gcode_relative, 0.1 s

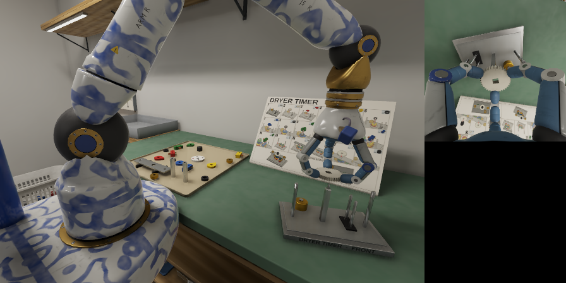R 362 -351 128, 2 1 -100, 33 94 1, 46, tips 0 -31 133, 27 15 132, -27 15 132. Base. Camera -95 -360 320, 79 54 -29, 57 -82 0

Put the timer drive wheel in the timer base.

G91 G1 X-0.7 Y-1.6 Z-3.6 A0.0 B0.0 C0.0 S30.8
